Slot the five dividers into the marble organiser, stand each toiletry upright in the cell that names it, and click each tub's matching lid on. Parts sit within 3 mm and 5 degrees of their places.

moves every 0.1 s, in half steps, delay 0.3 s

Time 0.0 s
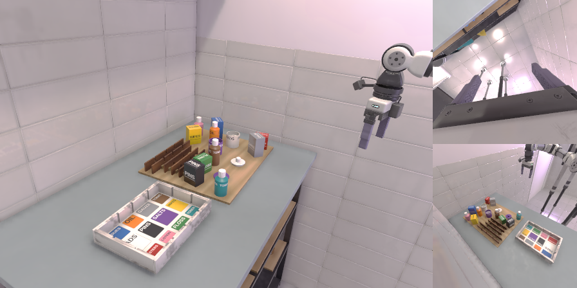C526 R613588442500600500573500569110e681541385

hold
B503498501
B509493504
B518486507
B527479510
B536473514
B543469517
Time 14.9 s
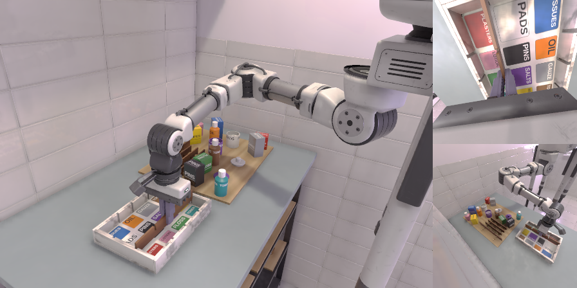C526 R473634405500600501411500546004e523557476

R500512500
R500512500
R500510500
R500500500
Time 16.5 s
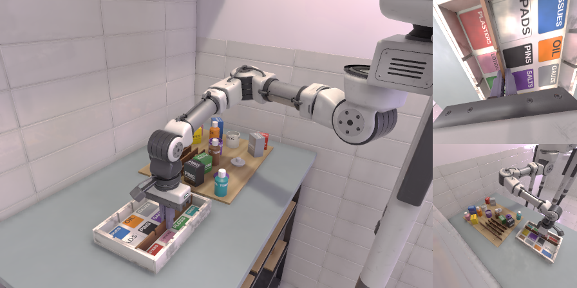C526 R473638405500600500411500546010e523558476

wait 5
R500472500
R500442504
R498426524
R496426546e531454522
R494438570
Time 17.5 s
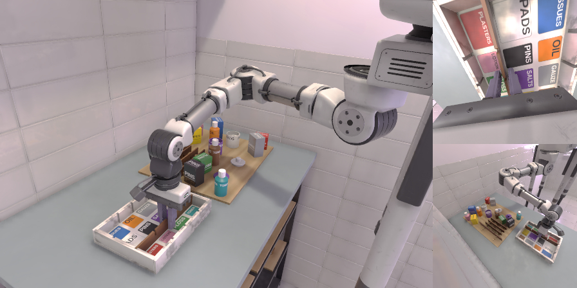C526 R473637405500600500411500546016e523557476

R492456587
R491472597
R489482601
R490488603e550494527
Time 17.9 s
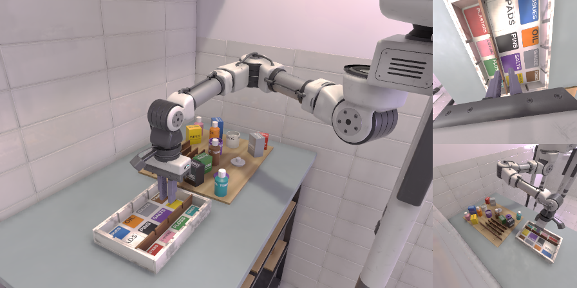C526 R473620414500600501411500546016e530549481

R490494603e549496525
R490496603e544498521
R492498602e540502518
R492500602e534506515
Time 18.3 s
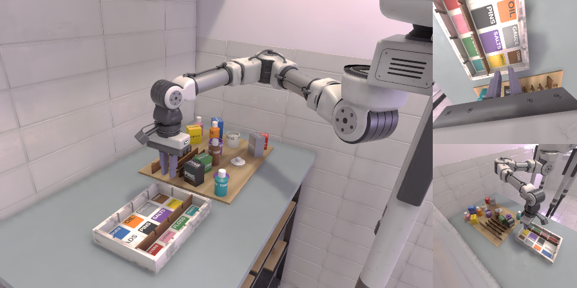C526 R471616435500600500411500546016e542548488

R490504603e528506512
R490506603e521508509
R490508603e517506506
R492514602500500500500e512508505
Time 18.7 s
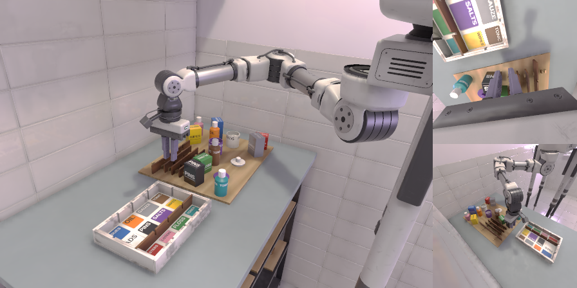C526 R469615457500600500411500546016e550548492

R491520600
R492532595
R493544585
R495548556
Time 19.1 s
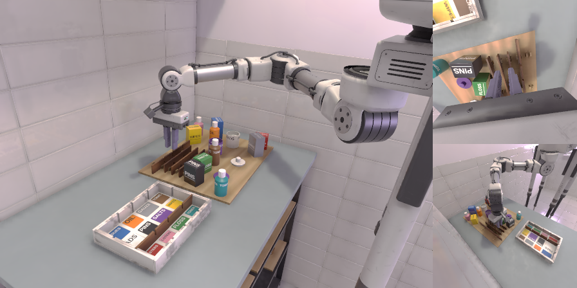C526 R467617479501600500411501546016e554550493

R496542525
R499526505
hold
R500500500
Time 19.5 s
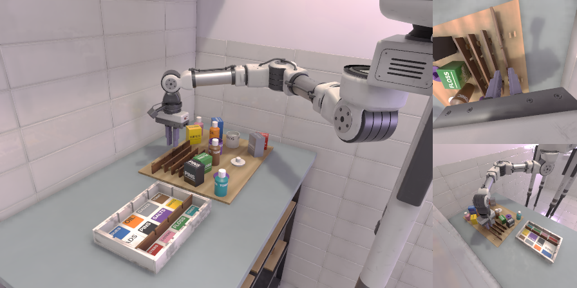C526 R465625496501600500411501546016e554556494

hold
R500504500500498500500
R499522498e502502499
R501538497501498502500
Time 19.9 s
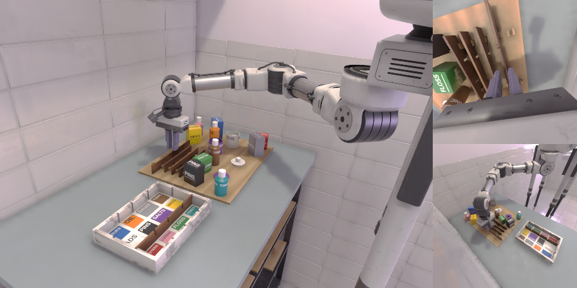C526 R465629497500600500411500546016e553558494

R499542498
R500536500
R500520500
hold
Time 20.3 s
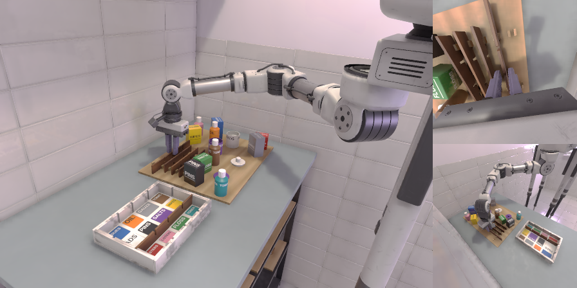C526 R465634497500600500411500545016e553559493

hold
hold
R500500500500500500484
hold
hold
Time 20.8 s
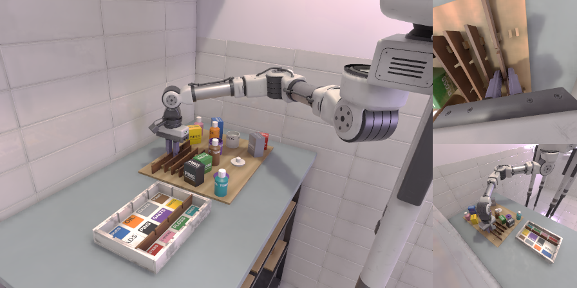C526 R465638497500600500411499545016e553562493

hold
hold
hold
hold
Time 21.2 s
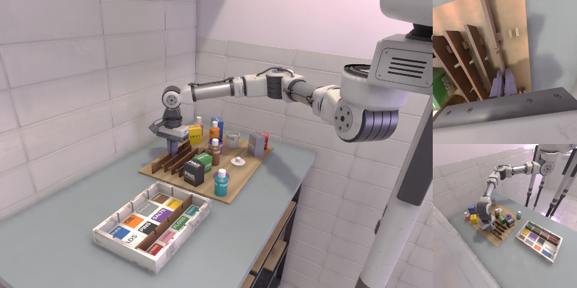C526 R465638497500600500411499545004e553562493

hold
R500470500
R499442494
R497422474
R496420449e495452499
R495432427e488452495
R492450410499502498500e486464492
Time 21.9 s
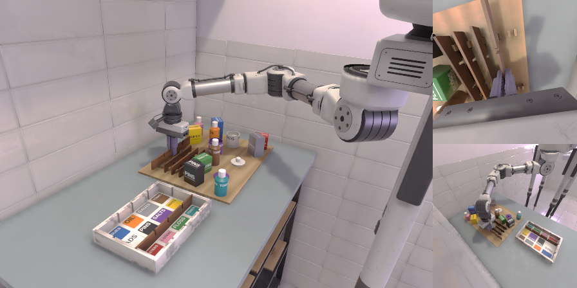C526 R465632497499600501411499545004e554559494

R493468400e481478490
R494478397e475484489
R492486394
R492492394
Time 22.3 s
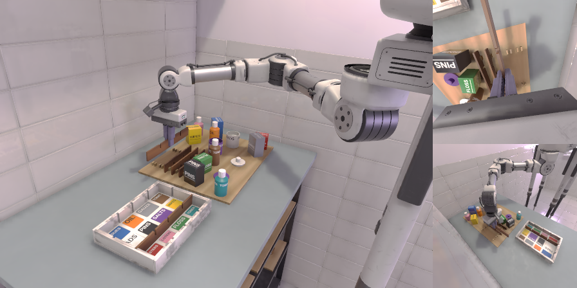C526 R464619485499600501411499545004e552550493

R492498394e459494480
R492502394
R492504394500502500500
R492506394
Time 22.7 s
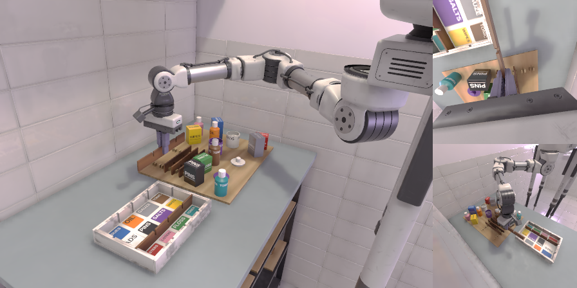C526 R462614460500600501411500546004e546548490

R493512396e446504466
R492520398e447502464
R493534403e444510458
R493544412
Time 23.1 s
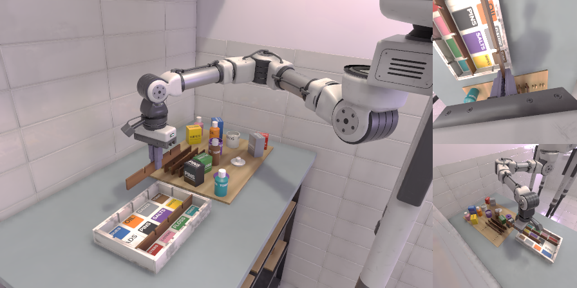C526 R461615437500600501411500546004e535548484

R497548442
R498544473
R499526494
R499510498
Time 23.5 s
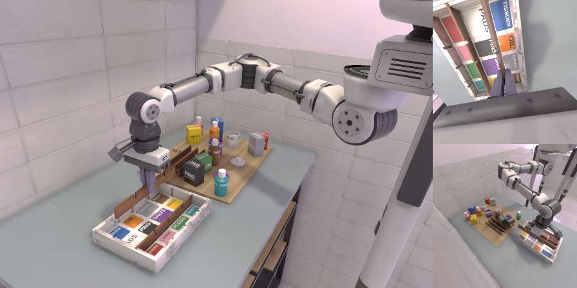C526 R459622416500600501411500546004e523551476

R500500500
hold
hold
hold
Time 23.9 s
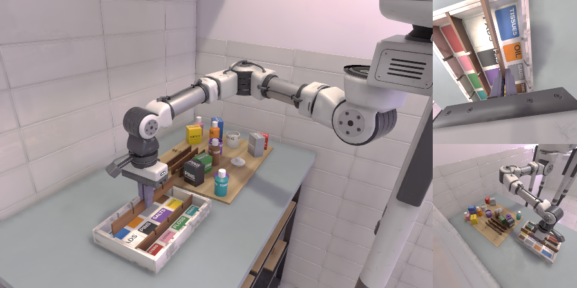C526 R459628413500600501411500546004e521555474

R498502501
R498504501
R500506500
R500508500
R500510500
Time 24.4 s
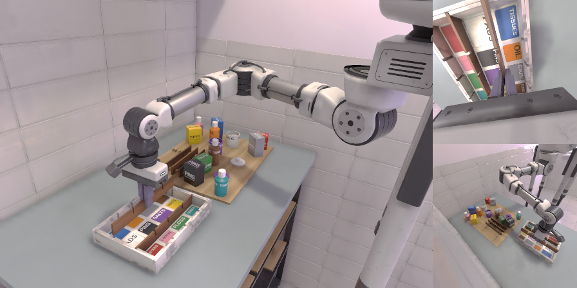C526 R458628413500600501411500546004e521555474

R500512500
R500512500
R500512500
R500512500
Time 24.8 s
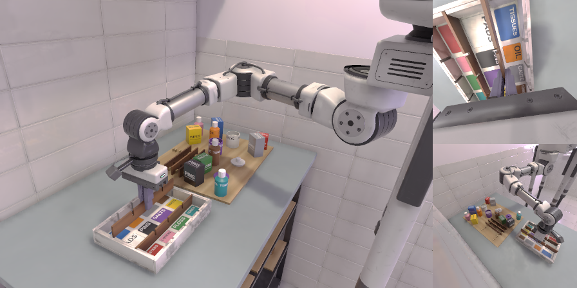C526 R458630413500600501411500546004e521556474

R500512500
R500510500
R500510500e501498502
R500510500
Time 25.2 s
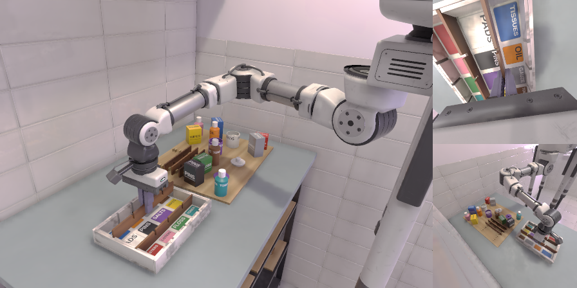C526 R458632413500600501411500546004e521557474

R500512500
R500512500
R500512500
R500512500
